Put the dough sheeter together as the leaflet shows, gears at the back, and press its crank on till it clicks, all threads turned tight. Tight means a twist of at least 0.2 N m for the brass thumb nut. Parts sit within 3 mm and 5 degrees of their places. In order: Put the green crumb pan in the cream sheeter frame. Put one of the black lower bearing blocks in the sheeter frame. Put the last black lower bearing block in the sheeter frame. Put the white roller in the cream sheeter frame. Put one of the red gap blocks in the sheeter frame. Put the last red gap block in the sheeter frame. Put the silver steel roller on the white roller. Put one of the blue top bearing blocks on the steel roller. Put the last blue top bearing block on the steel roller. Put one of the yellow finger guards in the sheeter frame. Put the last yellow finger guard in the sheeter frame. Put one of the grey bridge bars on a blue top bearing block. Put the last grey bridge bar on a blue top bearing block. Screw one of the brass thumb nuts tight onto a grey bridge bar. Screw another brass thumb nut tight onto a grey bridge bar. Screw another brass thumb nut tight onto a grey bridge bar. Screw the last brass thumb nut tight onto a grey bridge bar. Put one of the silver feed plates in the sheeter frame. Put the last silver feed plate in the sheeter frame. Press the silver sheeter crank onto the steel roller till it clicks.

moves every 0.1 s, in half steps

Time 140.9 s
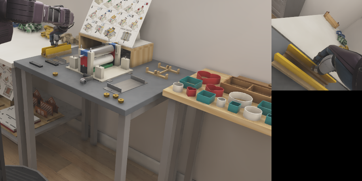C524 R391635705500600499420500560002t513530605i520544606m505545606r492534555l482533550e418576629

Rt502522492i497488496m499495496
Rm499493496r500500497
R499490497t502519493l501500498
R498470499i498488495r500500498e516476498
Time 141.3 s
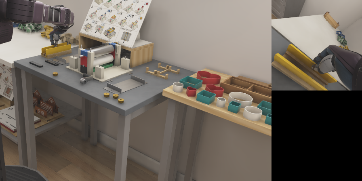C524 R391634704500600499420500560000t512532604i519545606m505545605r492534552l483533547e419575629

R507446494r500500498l500500498e535460498
R517426485e556448489
R537424469r500500498l500500498
R561438453
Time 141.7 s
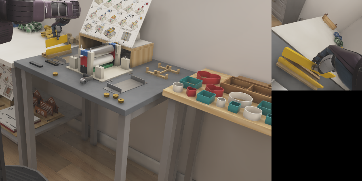C524 R397620700500600500420500560000t512532605i522542606m505546605r492533550l482533545e430566626

R578454442r500500498l500501498
R586462439e589474442
R586464439e579472438
R584466438r500501499l500501499e572476436
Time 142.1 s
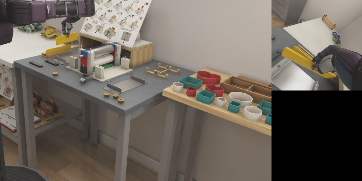C524 R415612688500600500420500560000t512532605i522542606m505546605r492533549l482534544e449559614

R584464438e564484435
R586464439e556486432
R586466439e550486431
R584466438t504519492m499492495r499501499e544490436
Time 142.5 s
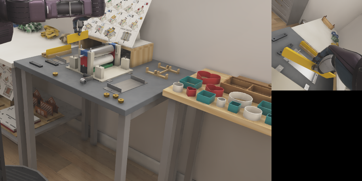C524 R433605675500600500420500560000t512532605i522542606m505546605r492534548l482535543e462556600

R584464438e539490433
R586464439e533490438
R583474440t505519492i495489495m500492496r500501499e527492442
R581488441
